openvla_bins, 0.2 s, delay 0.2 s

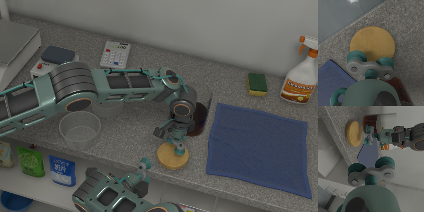R -35 170 1067, 50 -29 82, 8 -92 -37, 40. L 51 119 1249, -8 70 71, -49 -65 58, 40. Camera 1981, 8 -70 -71

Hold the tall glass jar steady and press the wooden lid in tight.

128 128 128 128 128 128 255 127 135 136 128 128 128 0
